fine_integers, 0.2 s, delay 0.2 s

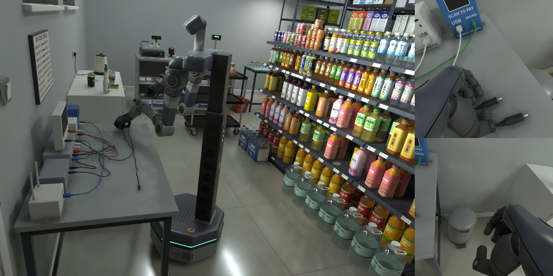R 440 -269 159, 0 34 -94, 100 0 0, 10, tips 17 29 106, 17 65 108, 7 44 74, -10 40 66, -22 39 60. L 513 21 7, 21 -29 -93, -82 -57 0, 11, tips 18 -28 106, 18 -66 108, 6 -44 74, -10 -40 66, -21 -39 60. Base. Camera -449 1736 752, 19 -91 -37, -96 -25 10
43970,-26909,15881,-20319,-20293,-3610,1023,1725,2890,10611,1750,6453,10794,651,4373,7403,-975,4035,6626,-2168,3889,5955,51279,2134,723,26028,-13618,4803,1133,1789,-2834,10611,1762,-6573,10797,590,-4361,7383,-975,-3986,6613,-2133,-3867,5955,0,0,0

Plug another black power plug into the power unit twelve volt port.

43911,-26898,15915,-20320,-20299,-3610,1035,1717,2885,10611,1726,6479,10784,609,4391,7381,-982,4027,6588,-2152,3892,5963,51337,1842,-1255,25958,-13570,4816,1145,1788,-2819,10612,1755,-6622,10793,573,-4378,7372,-981,-3987,6614,-2111,-3859,5950,-1,-10,-3
